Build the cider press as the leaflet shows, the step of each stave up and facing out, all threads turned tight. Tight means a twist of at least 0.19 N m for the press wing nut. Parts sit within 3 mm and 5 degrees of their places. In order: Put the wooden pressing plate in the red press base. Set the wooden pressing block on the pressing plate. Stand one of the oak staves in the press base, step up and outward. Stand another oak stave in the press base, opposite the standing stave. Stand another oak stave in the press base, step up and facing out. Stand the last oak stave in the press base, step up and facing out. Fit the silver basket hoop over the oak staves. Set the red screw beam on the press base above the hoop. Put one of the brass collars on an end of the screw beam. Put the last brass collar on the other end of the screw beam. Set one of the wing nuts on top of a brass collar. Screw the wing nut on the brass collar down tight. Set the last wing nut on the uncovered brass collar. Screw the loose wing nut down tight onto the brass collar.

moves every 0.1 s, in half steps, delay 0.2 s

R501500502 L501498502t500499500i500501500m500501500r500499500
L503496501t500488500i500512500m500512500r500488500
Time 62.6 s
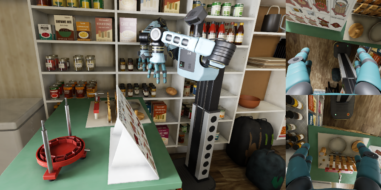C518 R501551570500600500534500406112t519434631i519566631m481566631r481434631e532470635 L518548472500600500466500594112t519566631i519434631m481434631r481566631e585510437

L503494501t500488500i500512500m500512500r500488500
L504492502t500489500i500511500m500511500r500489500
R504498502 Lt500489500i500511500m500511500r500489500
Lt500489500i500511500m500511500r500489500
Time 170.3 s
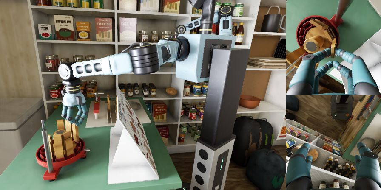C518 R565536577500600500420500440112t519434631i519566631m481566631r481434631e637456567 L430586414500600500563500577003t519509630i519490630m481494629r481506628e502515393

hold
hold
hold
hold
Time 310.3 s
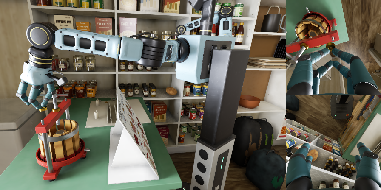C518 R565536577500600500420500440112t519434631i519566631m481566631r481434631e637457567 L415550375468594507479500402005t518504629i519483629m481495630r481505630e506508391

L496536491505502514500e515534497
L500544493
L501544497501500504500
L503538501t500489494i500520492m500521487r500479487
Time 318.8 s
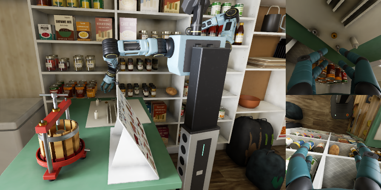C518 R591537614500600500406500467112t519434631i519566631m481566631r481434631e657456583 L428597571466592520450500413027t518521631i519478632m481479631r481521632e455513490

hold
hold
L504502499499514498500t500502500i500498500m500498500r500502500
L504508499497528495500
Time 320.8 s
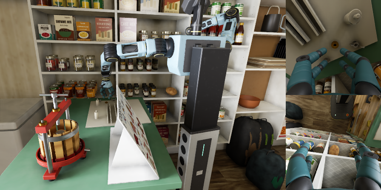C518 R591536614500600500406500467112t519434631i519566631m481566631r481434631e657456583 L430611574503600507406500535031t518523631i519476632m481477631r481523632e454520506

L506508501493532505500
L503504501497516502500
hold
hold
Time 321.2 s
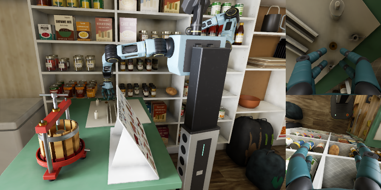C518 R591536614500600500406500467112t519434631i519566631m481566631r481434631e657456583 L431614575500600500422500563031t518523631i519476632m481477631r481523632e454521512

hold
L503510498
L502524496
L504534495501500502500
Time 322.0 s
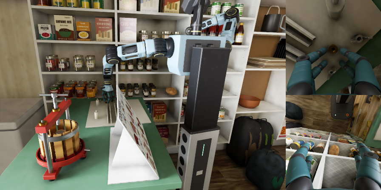C518 R591536614500600500406500467112t519434631i519566631m481566631r481434631e657456583 L431620574500600500424500565031t518523631i519476632m481477631r481523632e455523513

Lt500494500i500506500m500506500r500494500
hold
Lt500494500
L501504497t500494500i500506500m500506500r500494500
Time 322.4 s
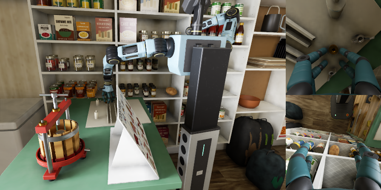C518 R591536614500600500406500467112t519434631i519566631m481566631r481434631e657456583 L431620574500600500424500565026t518520631i519478631m481478631r481522632e455524514

Lt500494500i500506500m500506500r500494500
Lt500499500i500502500m500506500r500494500
Li500501499m500506500r500494500
Lm500506500r500494500
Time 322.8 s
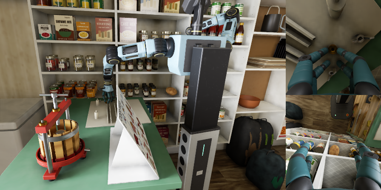C518 R592536614500600500406500467112t519434631i519566631m481566631r481434631e657456583 L431620574499600500424500565019t518516632i519480632m481485631r481515632e455524514

Lm500506499r500494499
Lm500506499r500494499
Lm500505500r500494500
Lt500493497i500510497m500508496r500492496
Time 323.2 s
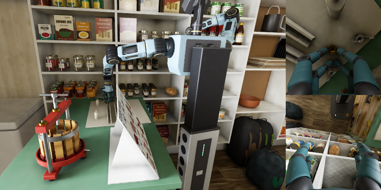C518 R591536614500600500406500467112t519434631i519566631m481566631r481434631e657456583 L431620574499600500424499565020t518516632i519479631m481492631r481509631e455524514

Lt500482492i500526489m500523486r500477486
Lt500473485i500539477m500534473r500465473
Lt500472483i500542472m500536469r500463469
Lt500474485r500464470
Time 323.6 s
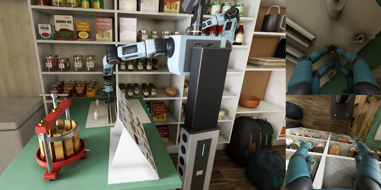C518 R591536614500600500406500467112t519434631i519566631m481566631r481434631e657456583 L431620574499600500424500565016t518513630i519481631m481495630r481506630e455524514

Lt501479487i500534477m500535471r500465471
Lt501478487i500535476r500464470
hold
hold
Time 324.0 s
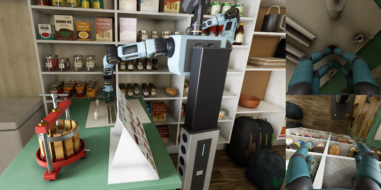C518 R592536614500600500406500467112t519434631i519566631m481566631r481434631e657456583 L431620574499600500424500565005t518509628i519487629m481496630r481505630e455524514

L501490497
L501468497502498499500
L500428493502490499500
L502394484502484499500
L499380460500478500500
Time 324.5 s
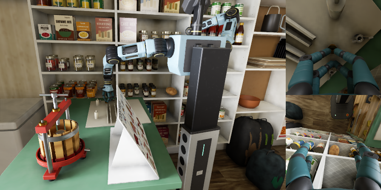C518 R591536614500600500406500467112t519434631i519566631m481566631r481434631e657456583 L431619574499600500424500565005t519508628i519487629m481496630r481505630e454523513

L497384435500476500500
L491404405500474500500
L485426382500472500500
L483442369499472498500
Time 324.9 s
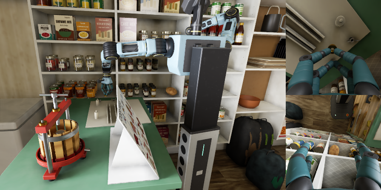C518 R591536614500600500406500467112t519434631i519566631m481566631r481434631e657456583 L430601569499600501417499556005t519508628i519487629m481496630r481505630e454516502

L483450364499472498500e537472390
L483452361499472498500
L485454360499472498500
L485454360499472498500
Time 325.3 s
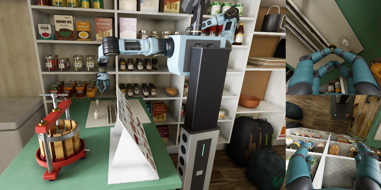C518 R591536614500600500406500467112t519434631i519566631m481566631r481434631e657456583 L427590549499600501409499542005t519508628i519487629m481496630r481505630e458509483

L485454360499474498500e560480418
L483452361499474498500e563480426
L483454361499472498500e565486432
L483454361500472500500
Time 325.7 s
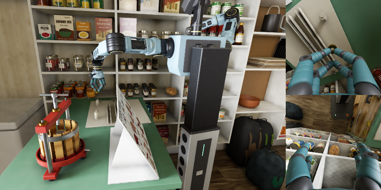C518 R591536614500600500406500467112t519434631i519566631m481566631r481434631e657457583 L424582526499600501404499527005t519508628i519487629m481496630r481505630e468505466

L484454363500472500500
L484454363498474501500
L484452363497474499500e551488465
L481452363497474499500e546492471
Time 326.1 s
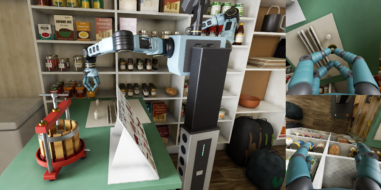C518 R591536614500600500406500467112t519434631i519566631m481566631r481434631e657456583 L420575503500600501401500512005t519508628i519487629m481496630r481505630e479502455

L483452364500472500500e537496477
L484454363500472500500e534492482
L484454363498472501500e525490488
L484454363498474501500e513492494
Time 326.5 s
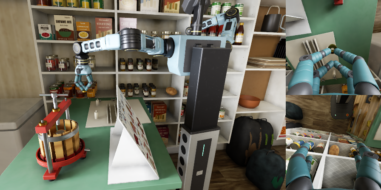C518 R591536614500600500406500467112t519434631i519566631m481566631r481434631e657456583 L417567480500600501400500496005t519508628i519487629m481496630r481505630e487501450

L484454363497474499500e504494499
L484454366498474501500
L484456373498474501500
L488464397498478501500
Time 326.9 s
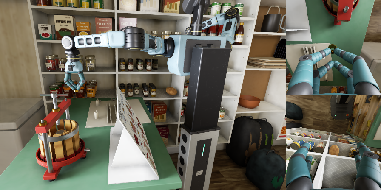C518 R591536614500600500406500467112t519434631i519566631m481566631r481434631e657456583 L414559457500600501402500481005t519508628i519487629m481496630r481505630e490500448

L491474426497484499500
L495484457
hold
hold
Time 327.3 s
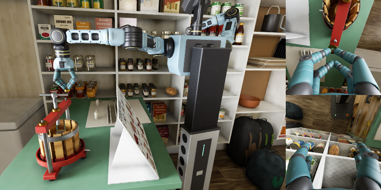C518 R591536614500600500406500467112t519434631i519566631m481566631r481434631e657456583 L412553439500600501405500468005t519508628i519487629m481496630r481505630e488499450

hold
hold
hold
hold
L503500501
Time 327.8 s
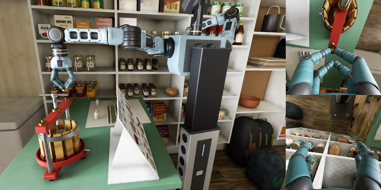C518 R591536614500600500406500467112t519434631i519566631m481566631r481434631e657456583 L411552436500600500406500466005t519508628i519487629m481496630r481505630e486498451

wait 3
L502510503500500507500
L502524503502500513500
L502538503
L501544502
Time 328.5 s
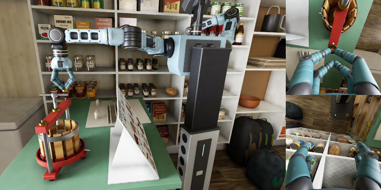C518 R591536614500600500406500467112t519434631i519566631m481566631r481434631e657456583 L411554436498600500406498466005t519508628i519487629m481496630r481505630e487498450

L501542502
L501536502
L501528502
L503522501
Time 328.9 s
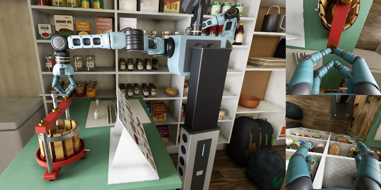C518 R591536614500600500406500467112t519434631i519566631m481566631r481434631e657456583 L411561437494600501406495466005t519508628i519487629m481496630r481505630e490501448

L503514501
hold
hold
hold
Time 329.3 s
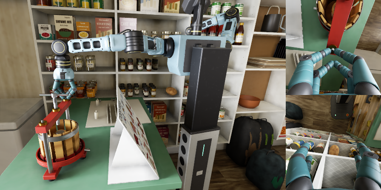C518 R591536614500600500406500467112t519434631i519566631m481566631r481434631e657456583 L411565437494600501406495466005t519508628i519487629m481496630r481505630e489503448

hold
Lt500481490i500532480m500532475r500468475
Lt500493496i500518491m500515489r500484489
Lt500507502i500499501m500492500r500507500
Lt500513503i500491502m500483501r500516501
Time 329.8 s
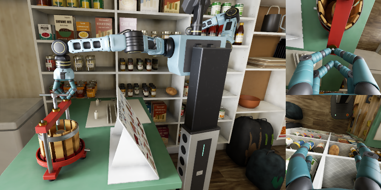C518 R591536614500600500406500467112t519434631i519566631m481566631r481434631e657456583 L411565437494600501406495466005t518509628i519487629m481496630r481505630e489503448

Lt500514503i500489503m500484502
Li500488503
Lt500502501i500491503
Lt500499500i500498500
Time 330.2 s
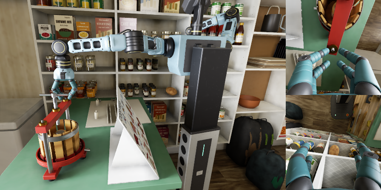C518 R591536614500600500406500467112t519434631i519566631m481566631r481434631e657456583 L411565437494600501406495466025t518522631i519481630m481482631r481519631e489503448

L504488499i500501499
L504472499i500503499e504498499
L503458505500502500500t500495500i500506500m500504500r500496500
L503452512500506500500i500505500
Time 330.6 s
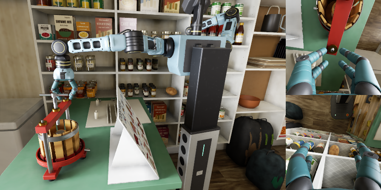C518 R591536614500600500406500467112t519434631i519566631m481566631r481434631e657456583 L411564437494600501406495466029t518522631i519477631m481479631r481521631e489503448

L508466533500514500500t500499500i500501500m500501500r500499500
L514492560500522500500t500493498i500511497m500511497r500489497
L522518589500528500500t500499500i500501500m500501500r500499500
L526536613500534500500t500494498i500509497m500508497r500492497
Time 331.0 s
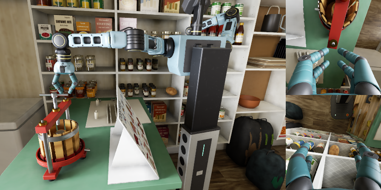C518 R591536614500600500406500467112t519434631i519566631m481566631r481434631e657456583 L411558440494600501404495471021t518518631i519481631m481482631r481518631e490501448

L530544625500538500500t500502501i500497501m500497501r500503501e510512493
L528548631502540499500
L530548632501540497500
L528548633501540497500
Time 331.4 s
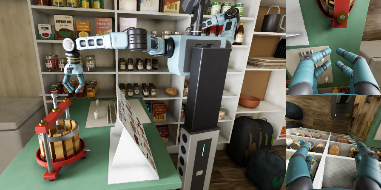C518 R591536614500600500406500467112t519434631i519566631m481566631r481434631e657456583 L415563458494600501401495490012t518515630i519486630m481486630r481514630e493501446

L531548634501542497500
L531548634502542499500e464514518
L530548632502542499500e457518522
L530548632502540499500e448516530
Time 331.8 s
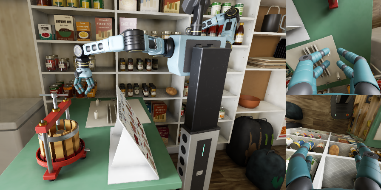C518 R591536614500600500406500467112t519434631i519566631m481566631r481434631e657456583 L419572481496600502401496514017t518517631i519483631m481484631r481516631e490502448

L530548632500540500500e444516536
L531548631500540500500
L531546631500540500500
L530546630499540498500
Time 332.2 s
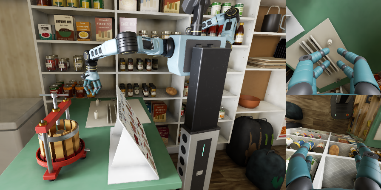C518 R591536614500600500406500467112t519434631i519566631m481566631r481434631e657456583 L424580503497600502407497536017t518517631i519483631m481483631r481516631e482504452

L531546631501540497500
L530546630500540500500
L530546632500540500500
L528546631500540500500
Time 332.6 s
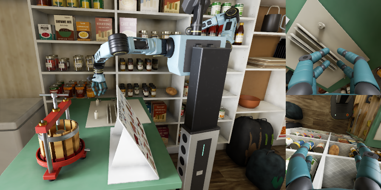C518 R591536614500600500406500467112t519434631i519566631m481566631r481434631e657456583 L428589525499600502418498557017t518517631i519483631m481483631r481516631e470506463

L530546630500540500500
L530548630500540500500
L531546631500540500500
L531546631500540500500
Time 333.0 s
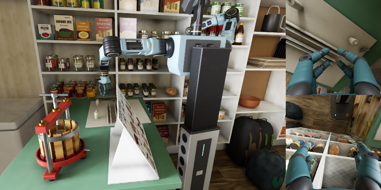C518 R591536614500600500406500467112t519434631i519566631m481566631r481434631e657456583 L433597547500600501434499575017t518517631i519483631m481483631r481516631e460510479

L530546630501540502500
L528546626501540502500e491532629
L525540611501536502500e500526614
L520528586501528502500e505518596
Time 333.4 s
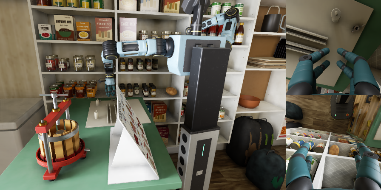C518 R591536614500600500406500467112t519434631i519566631m481566631r481434631e657456583 L437605569500600500453500588017t518517631i519483631m481483631r481517631e454515500

L513516554501518502500e506512559
L506506527
hold
hold
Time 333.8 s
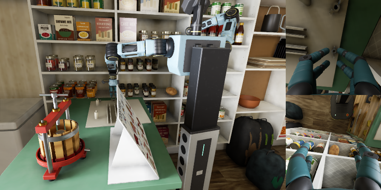C518 R591536614500600500406500467112t519434631i519566631m481566631r481434631e657456583 L440610584500600500467500594017t518517631i519483631m481483631r481517631e454519516

L502498499
hold
L502500499
L502512496500502500500
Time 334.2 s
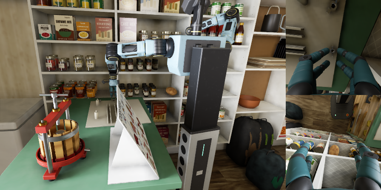C518 R591536614500600500406500467112t519434631i519566631m481566631r481434631e657456583 L440611584500600500468500595017t518517631i519483631m481483631r481517631e454519518

L503526493500506500500
L503536493
L504538495t500494499i500504500m500504500r500496500
L503530498t500494499
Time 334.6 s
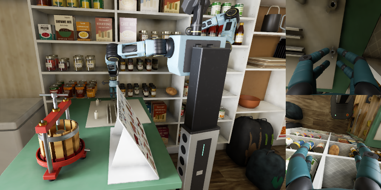C518 R591536614500600500406500467112t519434631i519566631m481566631r481434631e657457583 L440613584500600500469500595017t518517631i519483631m481483631r481517631e454520518

L503518498t500495500i500505500
Lt500496500i500505500m500504500r500496500
Lt500496500i500505500m500504500r500496500
Lt500496500i500505500m500504500r500496500
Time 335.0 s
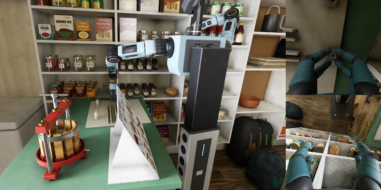C518 R591536614500600500406500467112t519434631i519566631m481566631r481434631e657457583 L440618584500600500470500595007t518511631i519487631m481487631r481513631e455522520

Lt500496500i500505500m500504500r500496500
Lt500501500i500499500m500504500r500496500
Lt500499500i500503499m500501500r500499500
L502490499t500487494i500520490m500517491r500483491
